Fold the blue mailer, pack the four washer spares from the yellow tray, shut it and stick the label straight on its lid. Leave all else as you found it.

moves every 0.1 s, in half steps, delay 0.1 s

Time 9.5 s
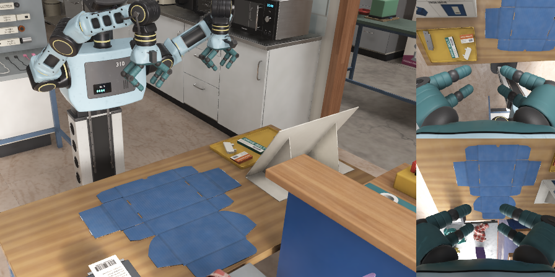C527 R460614547500600500583500556040t519472612i519528613m481528613r481472613e396586580 L514623627500600500417500444040t519528613i519472612m481472612r481528612e512596698

hold
hold
hold
R496502501
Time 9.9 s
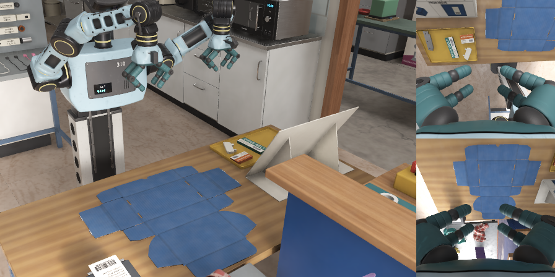C527 R460614547500600500583500556040t519472612i519528613m481528613r481472613e396586580 L515624627499600500417500444040t519528613i519472612m481472612r481528612e513596698

R499510496500498500500
R500526490502494500500
R499546480502488500500
R499570469502482500500
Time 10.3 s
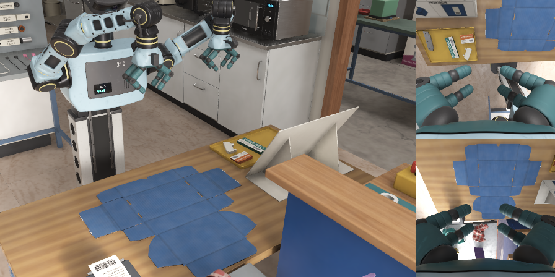C527 R461616546500600500582500558040t519472612i519528613m481528613r481472613e396587579 L515624627499600500417499444040t519528613i519472612m481472612r481528612e513596698

R497596464504476499500
R497620462505470497500e479528454
R495646462507464494500e473534447
R490670467506458492500e465540440
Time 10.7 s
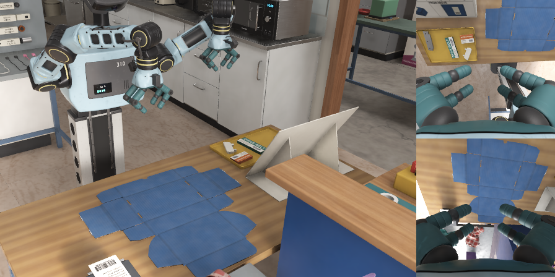C527 R461631541500600503574498568040t519472612i519528613m481528613r481472613e394590573 L515624627499600500417499444040t519528613i519472612m481472612r481528612e513596698

R484692475505452488500e457550432
R480714484502446483500
R478728493496438474500
R487728499485434463500e428592423
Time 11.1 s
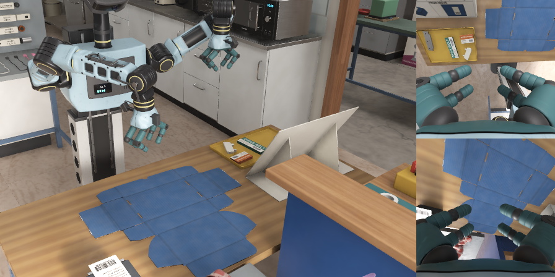C527 R459661536504600506554493584040t519472612i519528613m481528613r481472613e387597564 L515624627499600500417499444040t519528613i519472612m481472612r481528612e513596698

R503702503471432449500e419598429
R527654508460434436500e418600440
R551594515453436423500e417596452
R569536523450440413500e417588464
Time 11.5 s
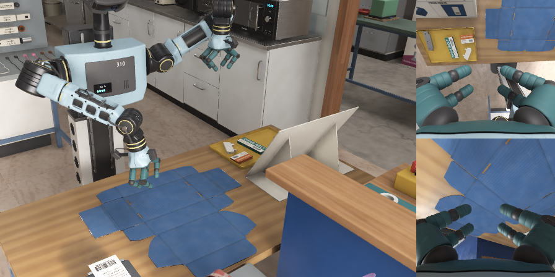C527 R461692536528596497520497598040t519472612i519528613m481528613r481472613e376611553 L515624627499600500417499444040t519528613i519472612m481472612r481528612e513596699

R577484531450442405500e422584474
R575440540452444403500e422578482
R564408551454442402500e423574488
R545386561454440404500e427568495 Le500496498
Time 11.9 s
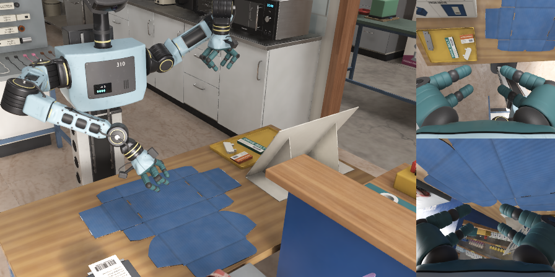C527 R474691540570570491493520598040t519472612i519528613m481528613r481472613e365623548 L514623627499600500417499444040t519528613i519472612m481472612r481528612e513596699

R523376577453436408500e432564500
R495380592451430417500e432558506
R468396606450426428500e432554508
R442424617447422441500e433552512
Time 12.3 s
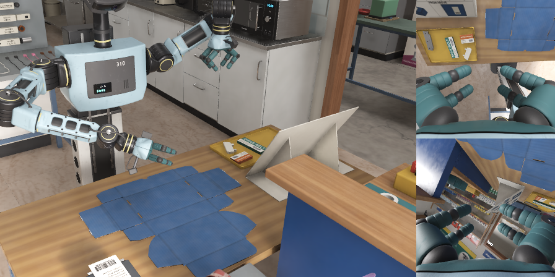C527 R479671551595530506478550584040t519472612i519528613m481528613r481472613e354632547 L514624627499600500417499444040t519528613i519472612m481472612r481528612e513596699

R420456620444420456500e436550515
R402488616441420469500e436542517
R391522604437424484500e437534519
R383554586434430499500e439528521
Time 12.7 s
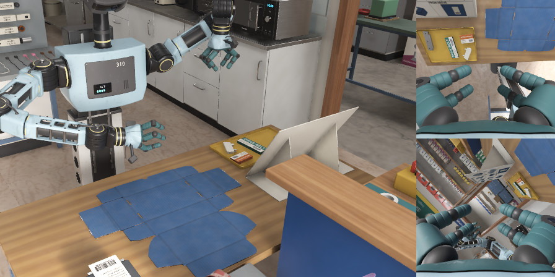C527 R467664570591515539465578552040t519472612i519528613m481528613r481472613e343639549 L514624627499600500417499444040t519528613i519472612m481472612r481528612e512596699

R382578563431436510500e445524521
R381596537429444521500e450522522
R383606511429452529500e454516521
R386608488431462537500e458510520
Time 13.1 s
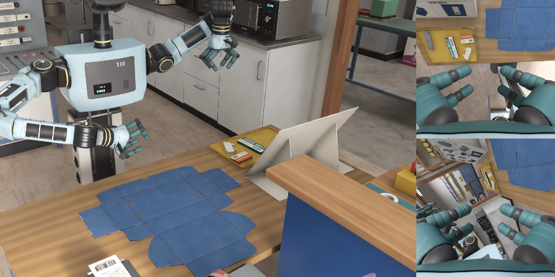C527 R449675581573536558451587508040t519472612i519528613m481528613r481472613e334643553 L514623627499600500417499444040t519528613i519472612m481472612r481528612e512596698

R391604466431472539500e461504520
R398594452436480540500e465504519
R406582442439486539500e471500515
R415566438445492538500e475502514
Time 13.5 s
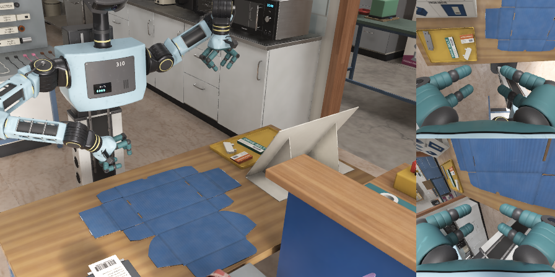C527 R432692577555567550438573471040t519472612i519528613m481528613r481472613e327645556 L514623627499600500417500444040t519528613i519472612m481472612r481528612e512596698

R425552438453496534500
R437540443459498528500
R449530451466500522500
R462520462473500517500
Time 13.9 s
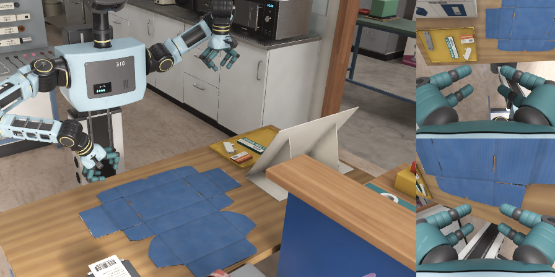C527 R420701567541585533428552453040t519472612i519528613m481528613r481472613e323644558 L514623627499600500417500444040t519528613i519472612m481472612r481528612e512596698

R476510475482502512500
Re499508502
hold
R498500499498500500500
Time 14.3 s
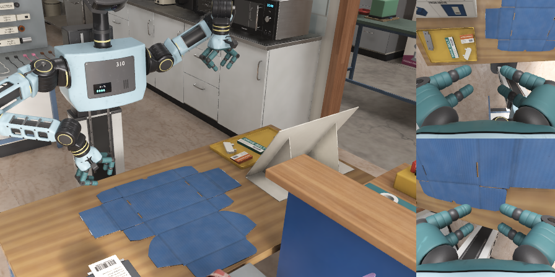C527 R416703563535590524425543449040t519472612i519528613m481528613r481472613e321643559 L514623627499600500417500444040t519528613i519472612m481472612r481528612e512596698

R498500500
hold
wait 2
L500504500500502500500
L499512496500510498500
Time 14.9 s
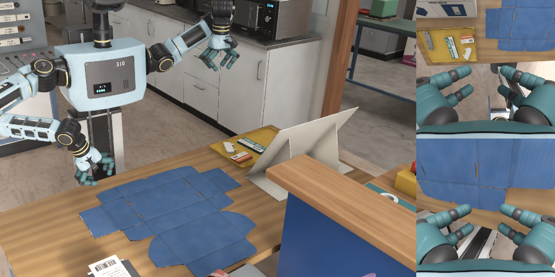C527 R416703563535591524425542449040t519472612i519528613m481528613r481472613e321644559 L514623627499600500417500444040t519528613i519472612m481472612r481528612e512596698

L500524490501520498500
L500538484503532495500
L501552477505546495500
L501568471504558493500
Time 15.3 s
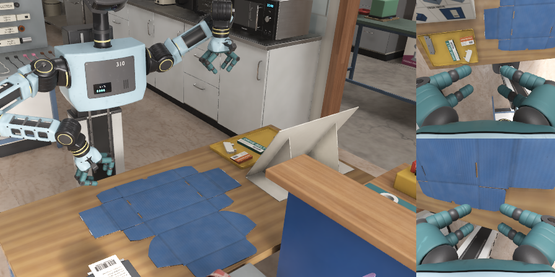C527 R416703563535591524425542449040t519472612i519528613m481528613r481472613e321644559 L515627626501600501413501451040t519528613i519472612m481472612r481528612e513596698

L498584467504574493500e511512477
L496602466506588492500e512514474
L490616465506602492500e514518472
L483630463508616492500e517524469
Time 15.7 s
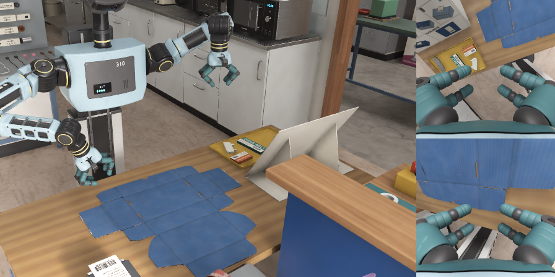C527 R416703563535591524425542449040t519472612i519528613m481528613r481472613e321644559 L515639621505600503401505484040t519528613i519472612m481472612r481528612e515598694

L477646462507630494500e521532466
L469662456502646493500
L460680444491662488500
L457680416470666478500e530578472
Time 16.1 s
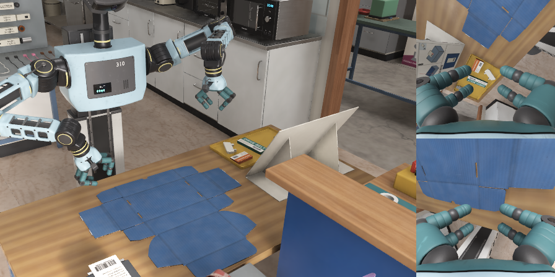C527 R416703563535591524425542449040t519472612i519528613m481528613r481472613e321644559 L512660614511599503413508548040t519528613i519472612m481472612r481528612e518602688

L463654388444648470500e530594489
L474604364418618468500e524596507
L484544358402590468500e519596526
L488492363392578468500e512590540
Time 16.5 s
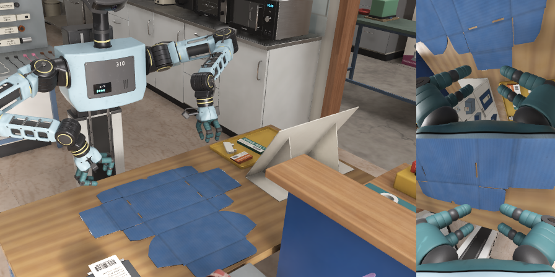C527 R416703563535591524425542449040t519472612i519528613m481528613r481472613e321644559 L508685598515595471474532591040t519528613i519472612m481472612r481528612e522614684

L478448382390582461500e505584546
Re504504499 L459418405394596445500e501572547
L429400437400612419500
L402398468405626393500
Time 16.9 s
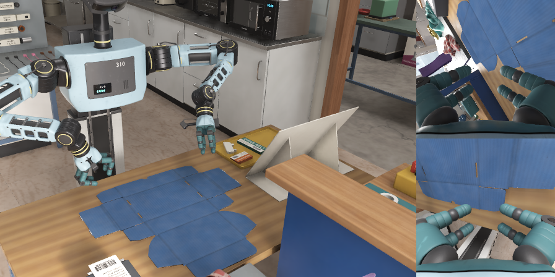C527 R416703563535591524425542449040t519472612i519528613m481528613r481472613e321645559 L505681576506562422520576562040t519528613i519472612m481472612r481528612e524626689

L381412502409634368500
L371440535412636348500
L373478563416634337500
L391520586419630334500e493532522
